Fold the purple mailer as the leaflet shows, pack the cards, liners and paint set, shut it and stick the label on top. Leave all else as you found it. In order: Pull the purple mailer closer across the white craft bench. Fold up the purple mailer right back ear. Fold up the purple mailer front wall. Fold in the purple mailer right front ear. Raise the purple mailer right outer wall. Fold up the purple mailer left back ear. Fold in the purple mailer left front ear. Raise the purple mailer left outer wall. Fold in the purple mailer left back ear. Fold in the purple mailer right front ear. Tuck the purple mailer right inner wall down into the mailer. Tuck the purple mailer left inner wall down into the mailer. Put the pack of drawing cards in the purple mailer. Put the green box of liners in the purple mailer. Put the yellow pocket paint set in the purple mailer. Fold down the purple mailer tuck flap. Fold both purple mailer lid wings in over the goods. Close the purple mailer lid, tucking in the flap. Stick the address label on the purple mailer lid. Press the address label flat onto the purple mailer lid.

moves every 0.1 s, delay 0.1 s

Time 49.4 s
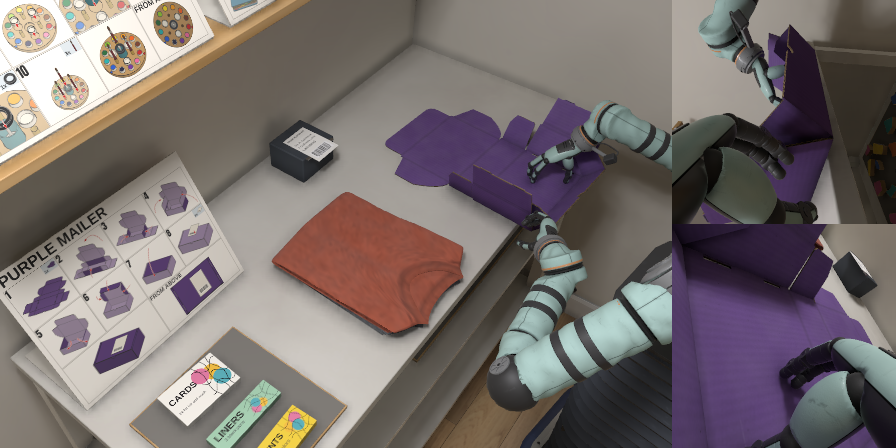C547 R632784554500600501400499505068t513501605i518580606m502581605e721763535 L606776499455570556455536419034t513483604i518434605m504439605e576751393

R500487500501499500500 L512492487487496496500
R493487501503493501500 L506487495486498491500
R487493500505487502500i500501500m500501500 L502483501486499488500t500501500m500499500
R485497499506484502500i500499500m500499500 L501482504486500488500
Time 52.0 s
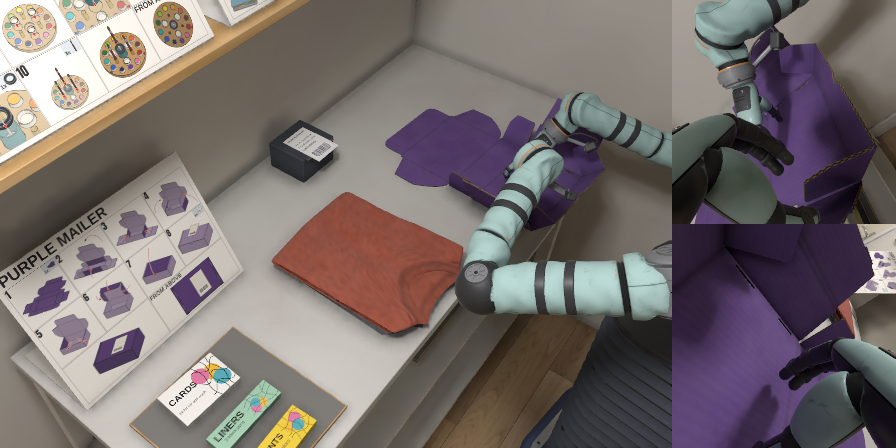C547 R613780555483596521417497444066t512500605i518579606m503578606e706757541 L605757512497600504460502408040t513487604i518435605m504434605e564728426

R490505500505488502500t501508500i500496500m500497500 L462502533506512500500t501492499i500505499m500503499
R493510500504493501500t500501500i500499500m500499500 L463504533505510499500t500502500i500500501m500502500
R498513499i500501500 L465507531503508498500
R501511499500499500500i500502500m500501500 L468510527502505497500i500498501
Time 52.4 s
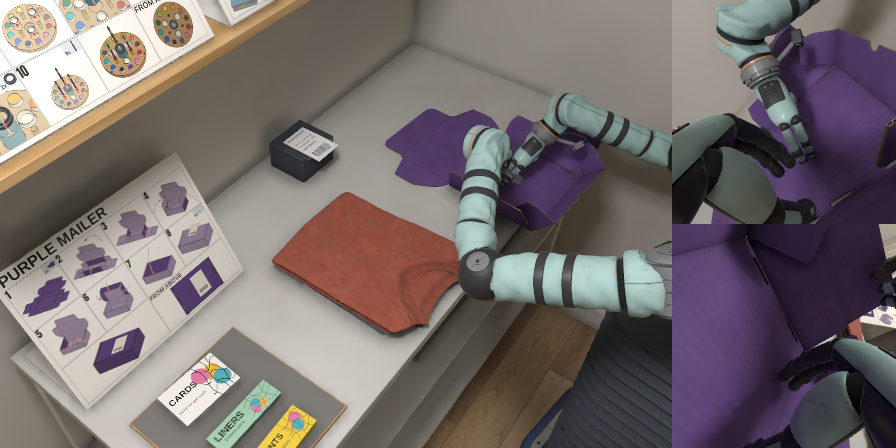C547 R608783556477594525428500430059t513504605i518576605m503577605e701756541 L588758528501599510446509416030t513480604i518439605m504437605e566728433

L472513522501502496500
Ri502503500 L480512515500500497500
L491507507500500499500
Rt501499500i503504500 L497503501
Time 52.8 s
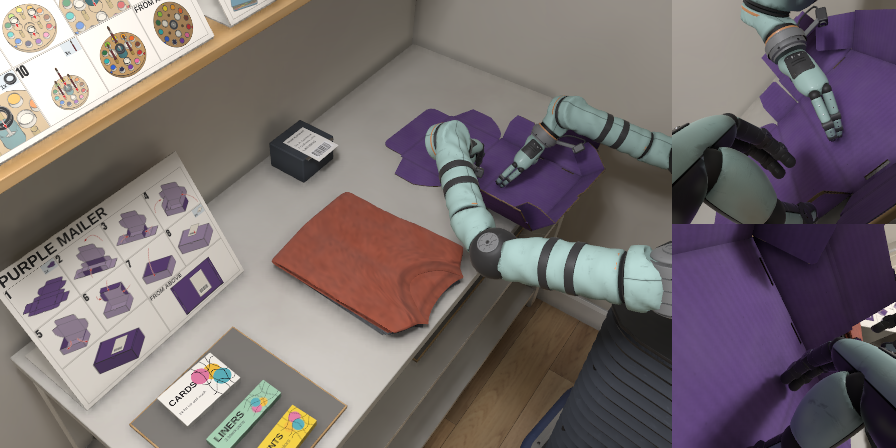C547 R608783555475594524429499430062t512502605i515576605m503577605e701756541 L577762537508599511443514419034t513484604i518437606m504438605e572728445

Rt501498500
Ri504505500
Rt502498499
hold
